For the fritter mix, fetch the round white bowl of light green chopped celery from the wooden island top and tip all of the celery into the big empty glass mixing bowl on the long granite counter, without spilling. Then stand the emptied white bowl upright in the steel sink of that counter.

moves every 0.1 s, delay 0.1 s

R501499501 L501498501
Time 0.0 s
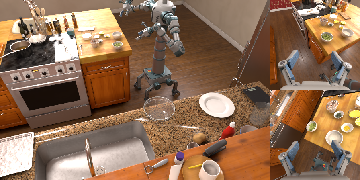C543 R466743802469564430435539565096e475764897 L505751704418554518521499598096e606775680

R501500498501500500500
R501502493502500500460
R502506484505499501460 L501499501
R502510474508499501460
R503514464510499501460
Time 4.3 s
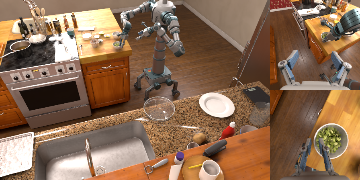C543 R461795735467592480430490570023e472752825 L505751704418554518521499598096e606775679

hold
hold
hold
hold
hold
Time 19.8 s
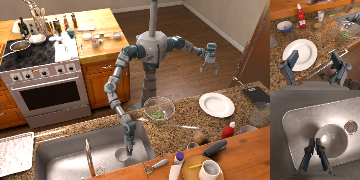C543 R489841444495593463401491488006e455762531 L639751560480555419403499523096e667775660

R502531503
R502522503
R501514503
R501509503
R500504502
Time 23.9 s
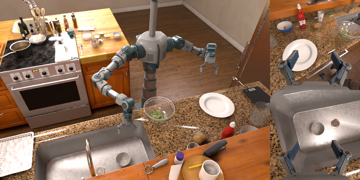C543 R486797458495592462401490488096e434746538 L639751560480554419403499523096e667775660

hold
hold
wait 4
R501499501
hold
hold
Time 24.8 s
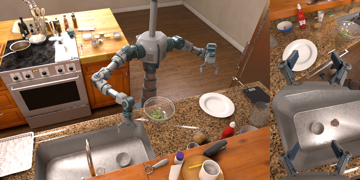C543 R486795458495593463401490488096e434745537 L639751560480555419403499523096e667775660

hold
R499498501
hold
hold
hold
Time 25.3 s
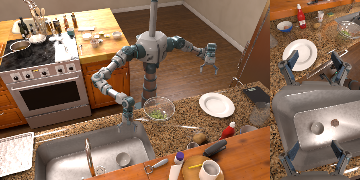C543 R486795458495593463401490488096e434745537 L639751560480555419403499523096e667775660

hold
hold
hold
hold
hold
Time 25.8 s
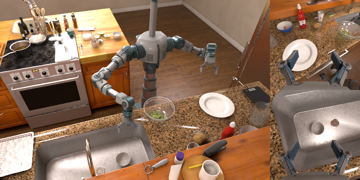C543 R486795458495593463401490488096e434745537 L639751560480555419403499523096e667775660

done
